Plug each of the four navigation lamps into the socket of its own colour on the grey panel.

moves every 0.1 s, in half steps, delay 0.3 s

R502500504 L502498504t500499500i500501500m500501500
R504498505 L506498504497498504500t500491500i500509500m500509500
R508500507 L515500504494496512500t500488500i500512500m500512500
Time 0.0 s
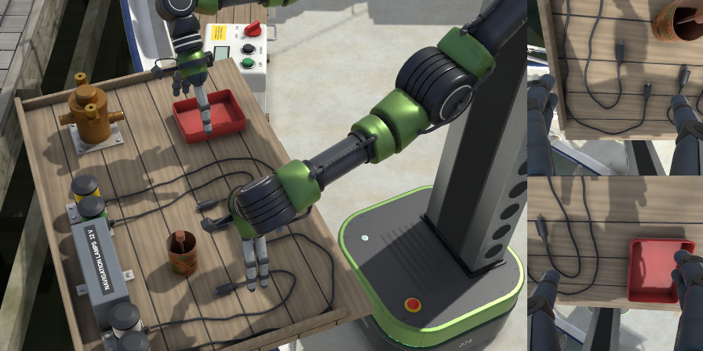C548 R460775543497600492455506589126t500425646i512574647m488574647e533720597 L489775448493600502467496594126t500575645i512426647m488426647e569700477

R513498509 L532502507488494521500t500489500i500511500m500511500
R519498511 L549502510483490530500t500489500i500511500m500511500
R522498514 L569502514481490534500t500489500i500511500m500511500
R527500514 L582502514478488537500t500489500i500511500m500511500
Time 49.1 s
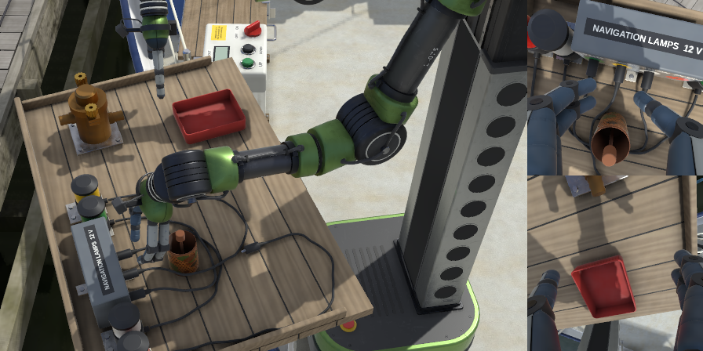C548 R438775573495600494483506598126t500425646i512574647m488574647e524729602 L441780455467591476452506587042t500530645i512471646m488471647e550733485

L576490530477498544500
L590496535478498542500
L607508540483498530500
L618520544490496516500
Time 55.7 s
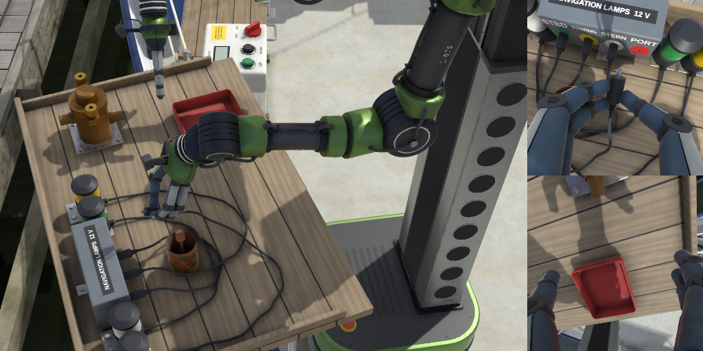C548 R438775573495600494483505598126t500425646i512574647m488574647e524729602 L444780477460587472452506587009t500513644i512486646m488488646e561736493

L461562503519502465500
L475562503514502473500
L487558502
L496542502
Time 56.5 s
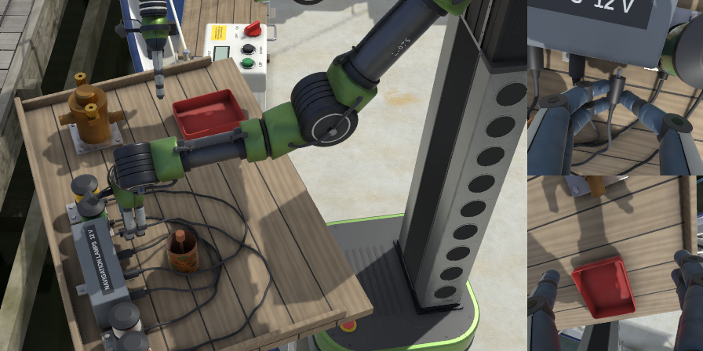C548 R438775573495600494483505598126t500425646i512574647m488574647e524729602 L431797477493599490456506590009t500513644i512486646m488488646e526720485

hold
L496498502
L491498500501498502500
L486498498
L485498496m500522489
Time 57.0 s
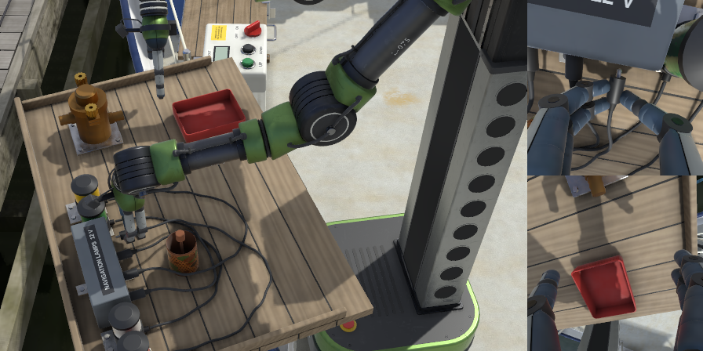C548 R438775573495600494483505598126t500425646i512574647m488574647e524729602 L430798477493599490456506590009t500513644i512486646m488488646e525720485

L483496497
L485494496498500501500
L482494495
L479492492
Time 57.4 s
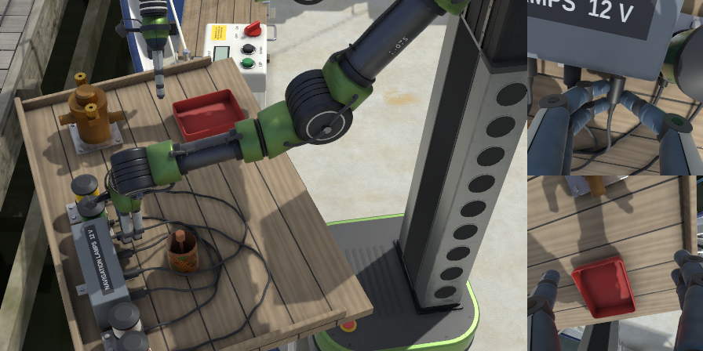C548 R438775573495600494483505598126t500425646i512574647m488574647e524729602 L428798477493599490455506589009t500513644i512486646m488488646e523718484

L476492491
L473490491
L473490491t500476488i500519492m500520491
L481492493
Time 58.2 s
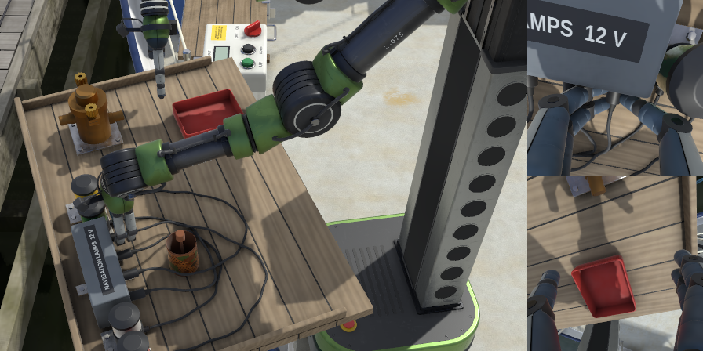C548 R438775574495600494483506598126t500425646i512574647m488574647e524729602 L426798476494599490455506589009t500513644i512486646m488488646e517713483

L509498505
hold
hold
hold
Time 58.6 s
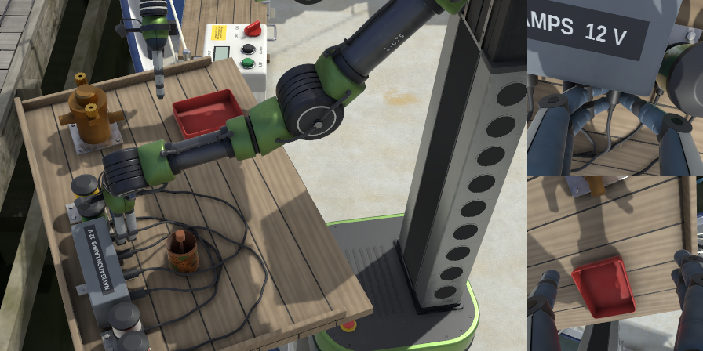C548 R438775573495600494483505598126t500425646i512574647m488574647e524729602 L426798476493599490455506589009t500513644i512486646m488488646e519715483

L505498502t500482491i500515494m500516493
L504498503t500494497i500505498m500506498
Lt500501500i500499500m500499500
L504494503t500502500i500498500m500498500
L506480504499500503500t500502500i500497500m500497500
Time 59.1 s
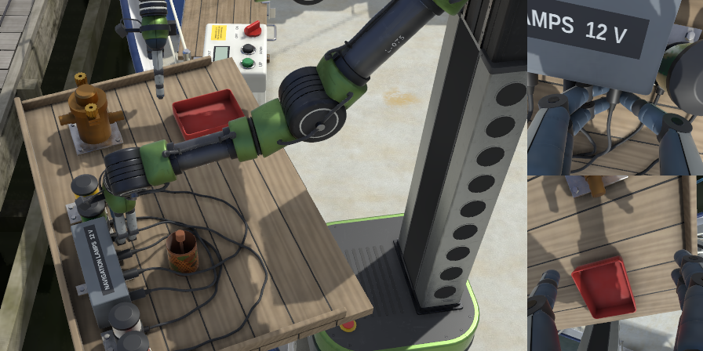C548 R438775573495600494483505598126t500425646i512574647m488574647e524729602 L426798476492599489455506589009t500513644i512486646m488488646e521716484

L509462505495500509500t500503500i500496500m500496500
L514442507492500520500t500512501i500488500m500487500
L522430509488500530500t500520501i500481500m500480500
L531426514485500538500
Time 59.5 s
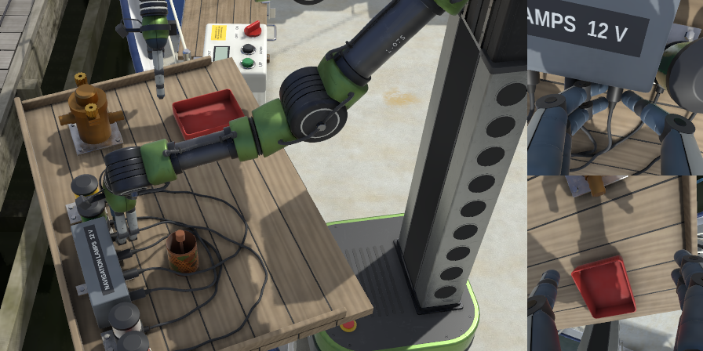C548 R438775573495600494483505598126t500425646i512574647m488574647e524729602 L426797476492599489455506589015t500516644i512483646m488485647e521717484

L539428517483500543500m500489500
L544432519482500546500t500504500
L547436520482500546500i500499500
L547442520482500546500t500501500
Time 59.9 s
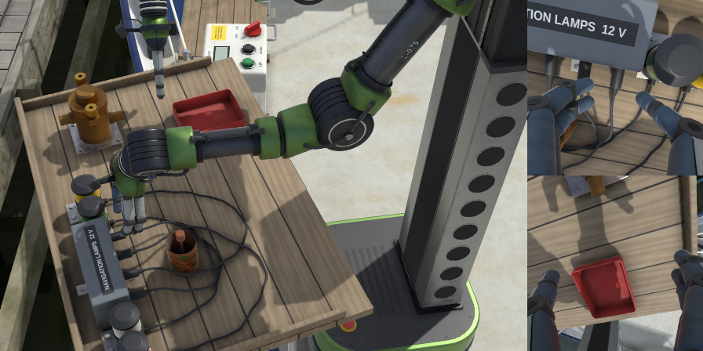C548 R438775573495600494483506598126t500425646i512574647m488574647e524729602 L429786477476596483454504589051t500534645i512466647m488467647e534726487

L548446522482500546500
L547452520482500546500
L544456519481500544500
L536462516482500542500
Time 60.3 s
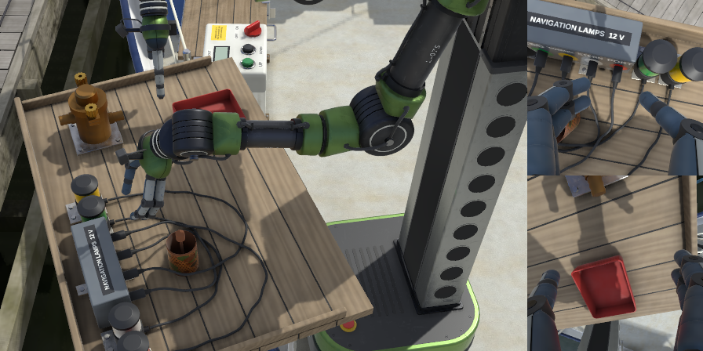C548 R438775573495600494483506598126t500425646i512574647m488574647e524729602 L435776480454585475454501589056t500537645i512464647m488464647e553734492

L529468510484500536500
L520474508489500528500
L514478507492500521500
L509484505
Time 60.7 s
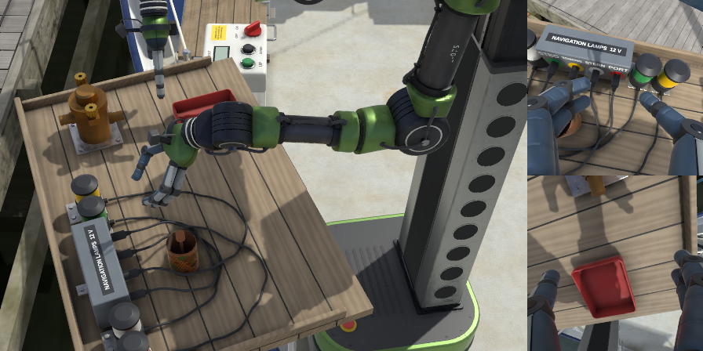C548 R438775573495600494483505598126t500425646i512574647m488574647e524729602 L441769482435569467454499589056t500537645i512464647m488464647e570738495

hold
hold
hold
hold
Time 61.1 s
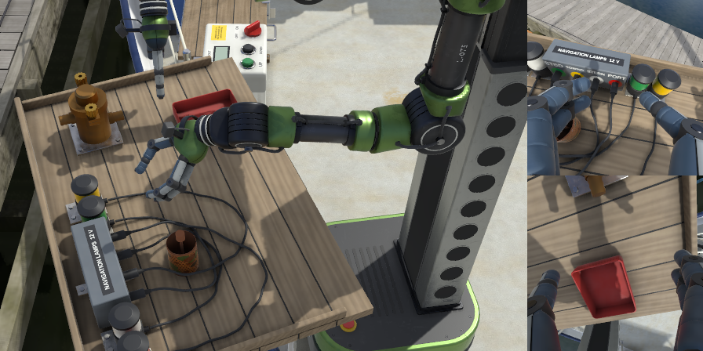C548 R438775573495600494483505598126t500425646i512574647m488574647e524729602 L443766482428560465454497589056t500537645i512464647m488464647e578738496

hold
hold
hold
hold
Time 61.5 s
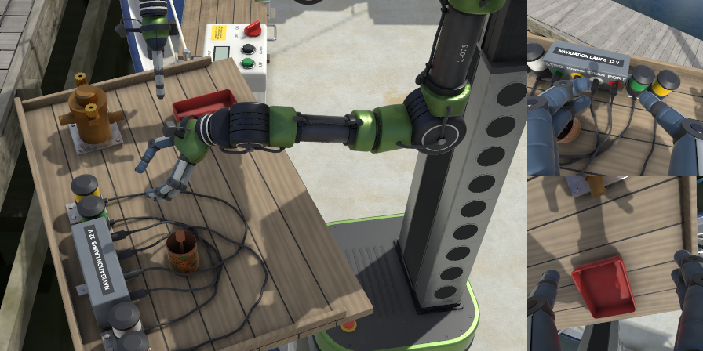C548 R438775573495600494483505598126t500425646i512574647m488574647e524729602 L443765482428559465454497589056t500537645i512464647m488464647e578738496

hold
hold
hold
hold
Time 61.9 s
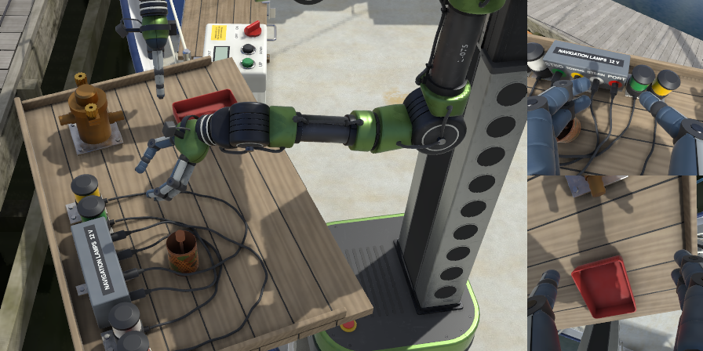C548 R438775573495600494483505598126t500425646i512574647m488574647e524729602 L443765482428559465454497589056t500537645i512464647m488464647e578738496

done
